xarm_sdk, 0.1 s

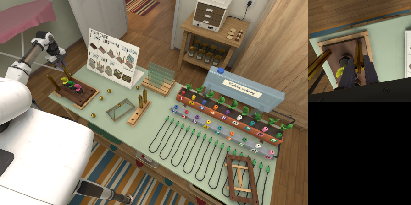R 704 407 149, 0 -1 -100, 97 -23 0, 18. Base. Camera 118 -395 916, 54 15 -83, 29 -96 1
arm.set_servo_cartesian([703.7, 406.8, 149.2, -179.8, 0.4, 77.0])
arm.set_gripper_position(135)
base.move(0.0, 0.0, 0.0)

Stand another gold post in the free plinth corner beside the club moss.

arm.set_servo_cartesian([703.6, 406.9, 149.2, -180.0, 0.5, 77.0])
arm.set_gripper_position(259)
base.move(-0.1, 0.0, 0.0)
